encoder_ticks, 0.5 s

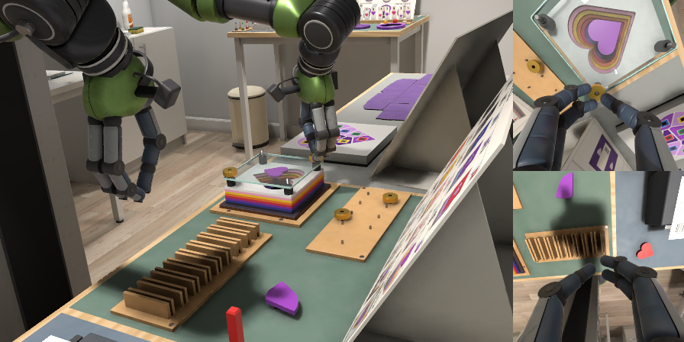R joints 5 -9 106 40 -98 91, 407 -176 172, 0 0 -100, -1 -100 0, 7, tips 0 -13 145, 12 11 146, -12 11 146. L joints -4 9 71 -24 -111 -39, 455 233 81, 1 -1 -100, -75 66 -2, 8, tips 0 11 143, 12 -19 147, -12 -8 145. Torso joints 827. Base. Camera 849 -638 414, -48 80 -36, 87 49 -8
2102,1947,3250,2508,937,3082,7,0,-13,145,12,11,146,-12,11,146,1998,2146,2858,1777,786,1605,8,0,11,143,12,-19,147,-12,-8,145,827,0,0,2048

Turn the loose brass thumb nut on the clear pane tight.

2102,1948,3249,2508,936,3082,7,0,-12,145,12,10,146,-12,10,146,1993,2141,2862,1779,789,1608,0,0,3,139,12,-6,142,-12,-6,142,827,0,0,2048
